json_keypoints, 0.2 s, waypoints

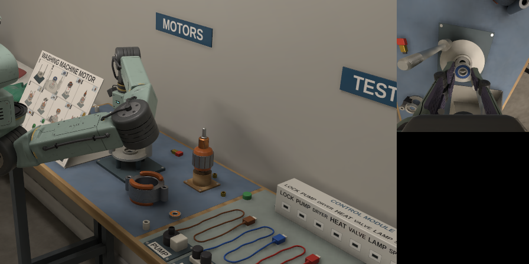R 631 45 106, 0 0 -100, -99 -16 0, 33. Base. Camera -238 -1306 791, 60 70 -38, 77 -64 4
{"arm": {"points": [630.7, 45.6, 226.4, 657.1, 49.6, 106.4, 604.7, 41.2, 106.4]}, "base": [0.0, 0.0, 0.000]}

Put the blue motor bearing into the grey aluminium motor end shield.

{"arm": {"points": [631.9, 41.3, 213.4, 642.0, 42.7, 93.4, 622.3, 39.4, 93.4]}, "base": [-0.2, 0.0, 0.000]}
